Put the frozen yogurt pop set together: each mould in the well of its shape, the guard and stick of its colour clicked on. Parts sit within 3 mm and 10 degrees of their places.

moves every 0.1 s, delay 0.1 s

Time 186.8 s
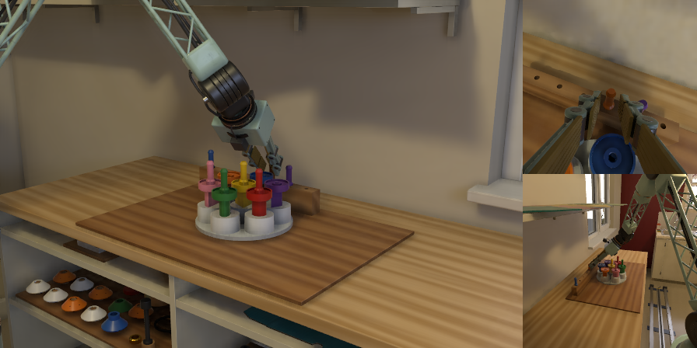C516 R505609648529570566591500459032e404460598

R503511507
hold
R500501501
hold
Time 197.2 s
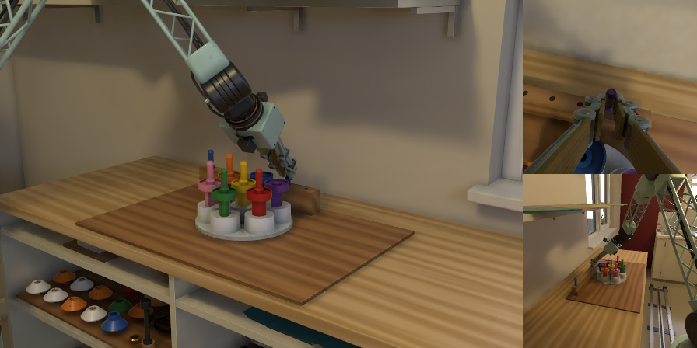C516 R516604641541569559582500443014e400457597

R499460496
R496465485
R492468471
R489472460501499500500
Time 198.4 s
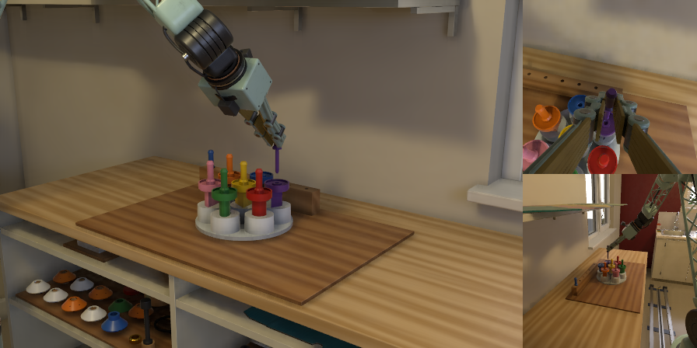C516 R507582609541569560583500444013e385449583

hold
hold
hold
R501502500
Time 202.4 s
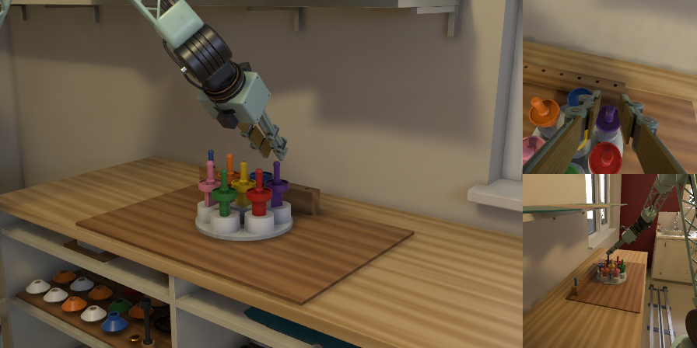C516 R505586612541570559583500444032e385449584

R473497538501497500500
R468503544500497500500
R467506546500496500500
R467509545500495500500
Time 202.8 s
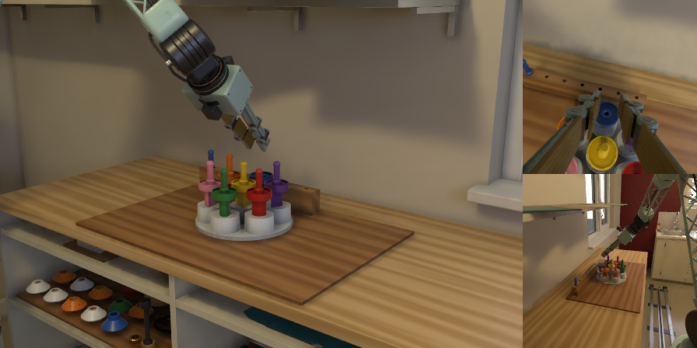C516 R493586629539569560584499447032e377444592

R467510545501495501500
R467511545501495501500
R467510546501495501500
R468511545500495501500
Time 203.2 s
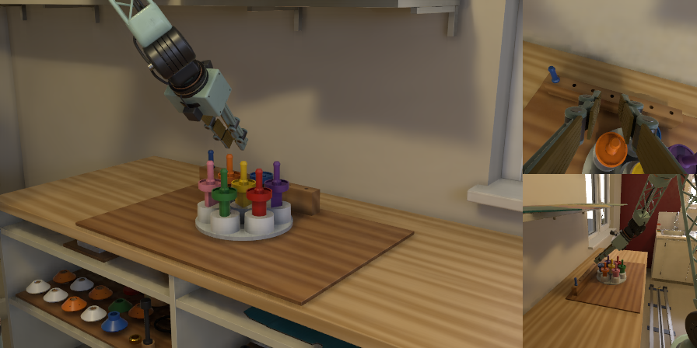C516 R479590648536569563587499451032e373441600

R468512545500495501500
R469513546501495501500
R470514545501495501500
R474517544501496501500
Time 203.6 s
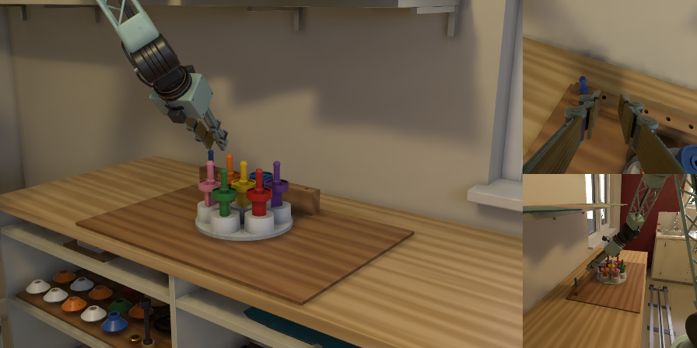C516 R466595666532570564590499456032e371440608

R479519540501497501500
R489518529
R497514517501498500500
R501508506
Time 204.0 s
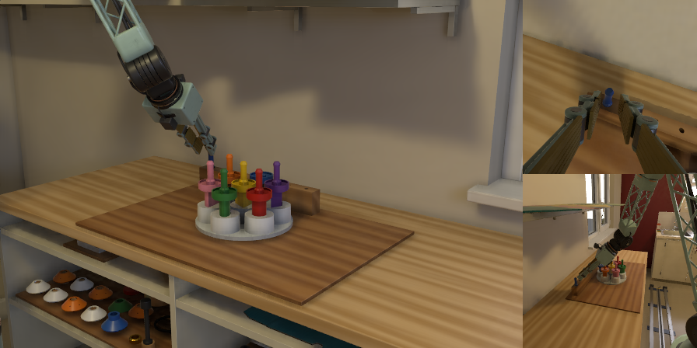C516 R460602679530570565591499458032e374442615

hold
hold
hold
hold
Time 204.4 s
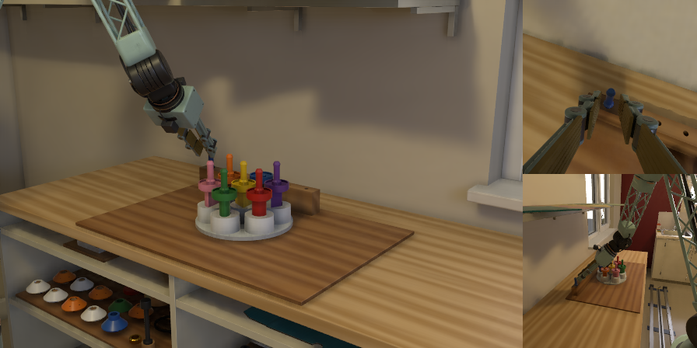C516 R461603679530569566591500459032e376443615

R500500500
R501503502
R502508505499500501500
R504513508
R505516510
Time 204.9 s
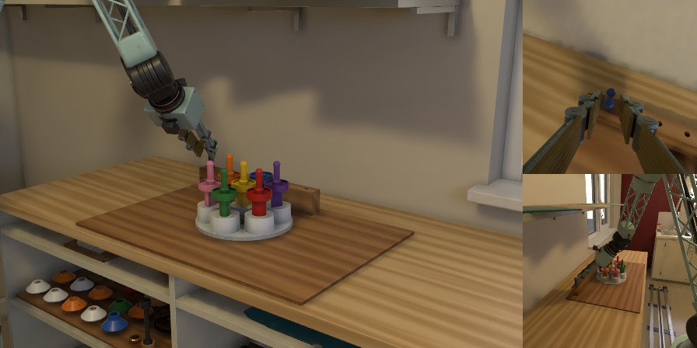C516 R461605680529570565591500459032e379445616

R505516509
R504513507
R502508504
hold
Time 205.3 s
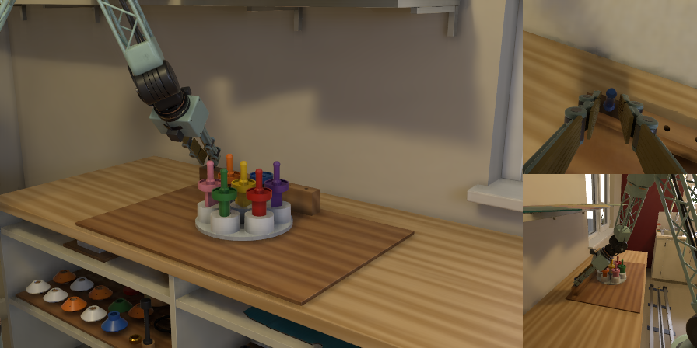C516 R463611684529570565591500459032e384448619

hold
hold
R500500501500500500468
hold
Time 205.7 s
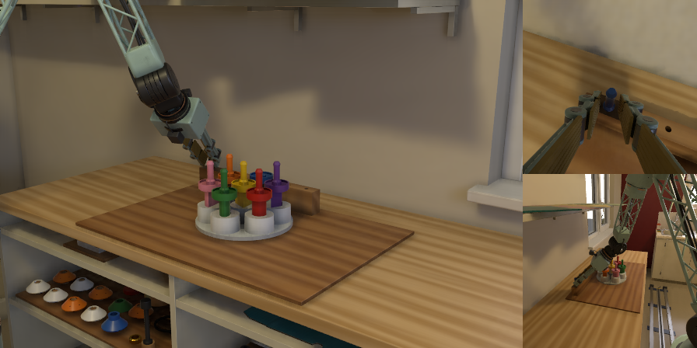C516 R463612684529570565591500459031e384448619

hold
hold
hold
hold
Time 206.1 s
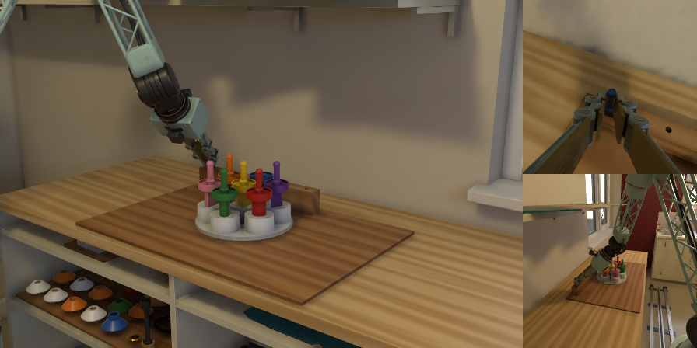C516 R463612684529570565591500459014e384448619

R500496500
R500490500
R500478499
R500465500
R499460500
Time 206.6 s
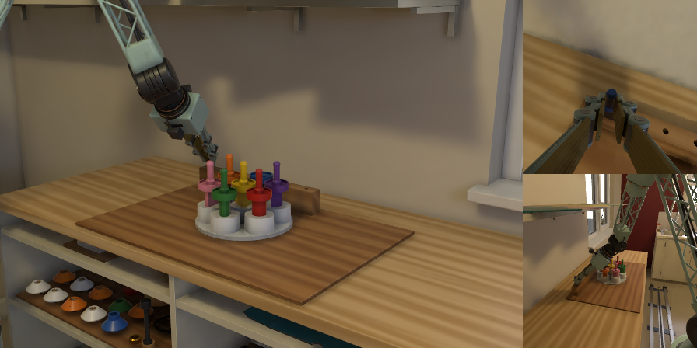C516 R463606684529570565591500459014e377444617

R499466500
R504476495
R509482486
R516484474
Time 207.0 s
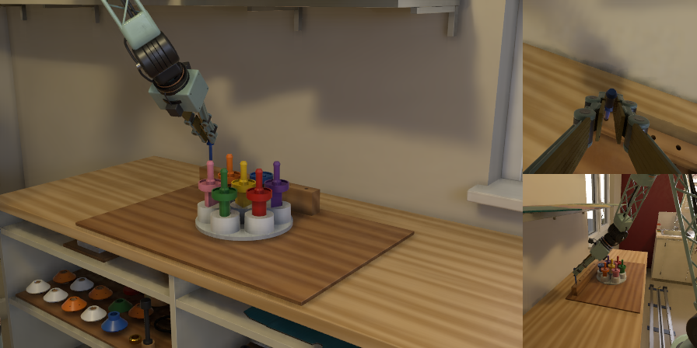C516 R464592683529570565591500459014e368439615

R523485463
R527485457
R528486454
R529487454
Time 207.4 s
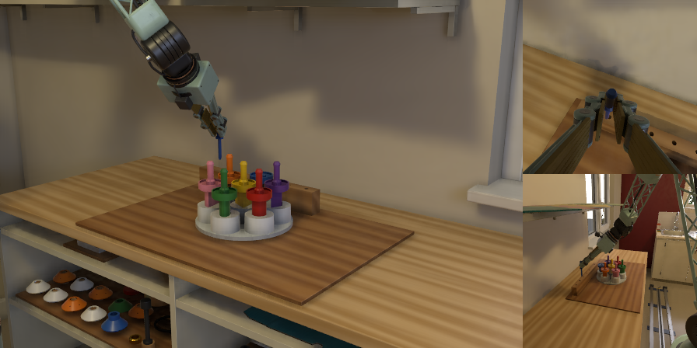C516 R473586668528570566591501460014e370440607

R529487454500501499500
R529487454
R529488453
R529491454
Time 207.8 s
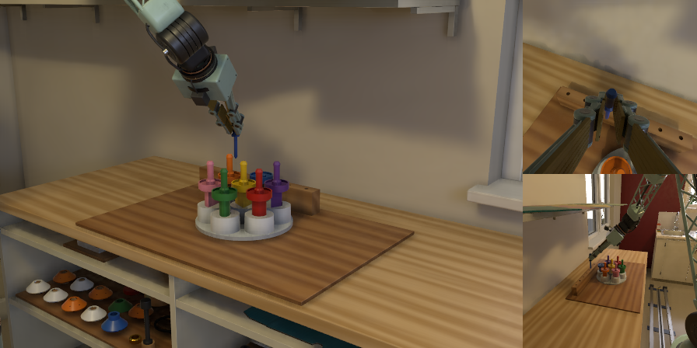C516 R485580648528570566591501460014e375442598

R530494454
R527498459
R521505467
R514510480
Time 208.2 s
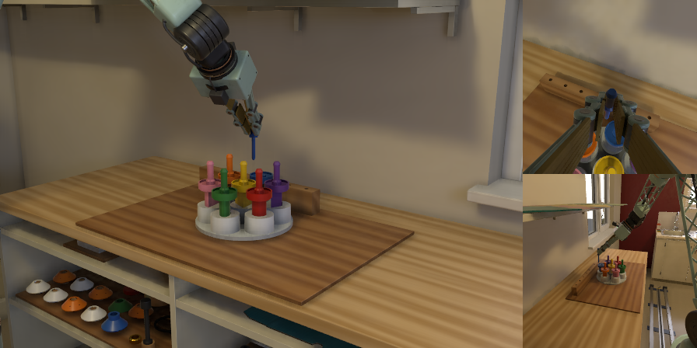C516 R496578630528570566592501460014e382447590

R506514491
R502512499
hold
hold
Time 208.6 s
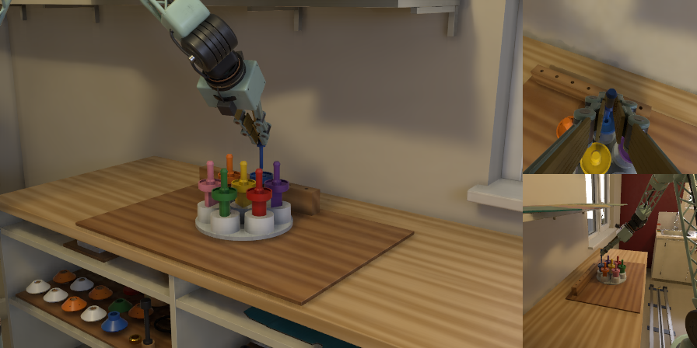C516 R499583627529569566591500459013e385449589

hold
hold
R499502500
R499504500499500500500
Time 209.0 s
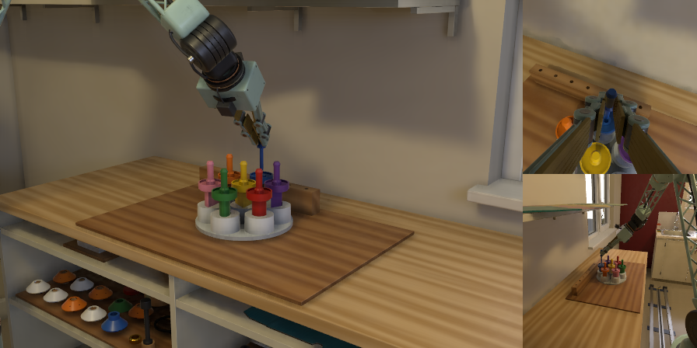C516 R499583627529570566591500459013e385448589

R500506500
R500509500
R500513500
R500517500
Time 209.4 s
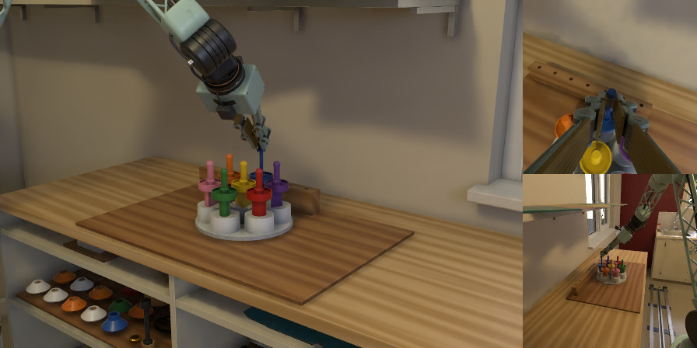C516 R498587627529570565591500459013e387449589

R500523500
R500527500
R500527500
R500522500
